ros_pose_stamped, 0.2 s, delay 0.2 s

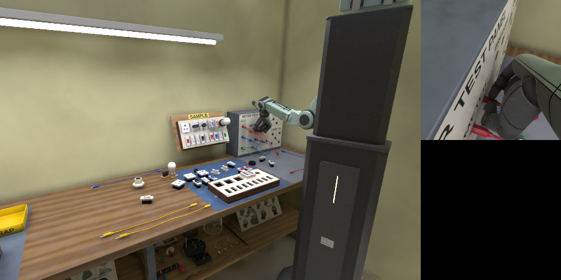R 370 633 173, -9 50 -86, 93 -27 -26, 0, tips 21 41 129, 24 67 132, 8 54 76, -13 52 67. Base. Camera -1071 -144 551, 74 62 -26, 64 -76 0
pose: {position: {x: 0.3702, y: 0.6333, z: 0.1730}, orientation: {x: -0.790, y: -0.552, z: -0.110, w: 0.242}}
gripper: {position: 0.0002}
thumb: {thumb_x: 0.0214, thumb_y: 0.0413, thumb_z: 0.1287}
index: {index_x: 0.0244, index_y: 0.0673, index_z: 0.1318}
middle: {middle_x: 0.0084, middle_y: 0.0540, middle_z: 0.0759}
ring: {ring_x: -0.0134, ring_y: 0.0522, ring_z: 0.0672}
base: {forward: 0.0000, left: 0.0000, turn_left: 0.000}

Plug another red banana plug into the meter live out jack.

pose: {position: {x: 0.3684, y: 0.6149, z: 0.1829}, orientation: {x: -0.790, y: -0.553, z: -0.109, w: 0.241}}
gripper: {position: 0.0065}
thumb: {thumb_x: 0.0216, thumb_y: 0.0359, thumb_z: 0.1287}
index: {index_x: 0.0239, index_y: 0.0738, index_z: 0.1313}
middle: {middle_x: 0.0083, middle_y: 0.0535, middle_z: 0.0779}
ring: {ring_x: -0.0134, ring_y: 0.0512, ring_z: 0.0691}
